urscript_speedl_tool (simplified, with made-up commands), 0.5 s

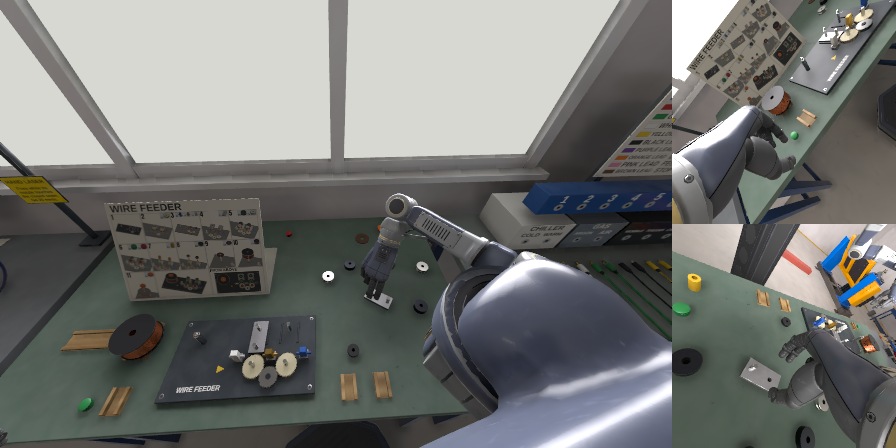R 125 578 349, -1 100 0, -52 0 -85, 50, tips 15 14 125, 24 80 125, 6 80 126, -10 40 66, -22 39 60. L -567 516 3, 0 100 0, -34 0 -94, 11, tips 14 -28 124, 15 -66 125, 6 -43 74, -10 -40 66, -21 -40 59. Base. Head -32 43. Camera 648, 0 69 73, 100 0 0

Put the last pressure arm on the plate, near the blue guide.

right: speedl(in_tool([0.002, -0.002, 0.016, 0.00, 0.01, -0.02]), a=5)
right: rq_move(121)
right: set_thumb([0.000, 0.000, 0.000])
right: set_index([0.000, 0.000, 0.000])
right: set_middle([0.000, 0.000, 0.000])
right: set_ring([0.000, 0.000, 0.000])
right: set_little([0.000, 0.000, 0.000])
left: speedl(in_tool([0.000, 0.000, 0.000, 0.00, 0.00, 0.00]), a=5)
left: rq_move(224)
left: set_thumb([0.000, 0.000, 0.000])
left: set_index([0.000, 0.000, 0.000])
left: set_middle([0.000, 0.000, 0.000])
left: set_ring([0.000, 0.000, 0.000])
left: set_little([0.000, 0.000, 0.000])
set_base([0.000, 0.000, 0.000])
set_head([0.00, 0.00])
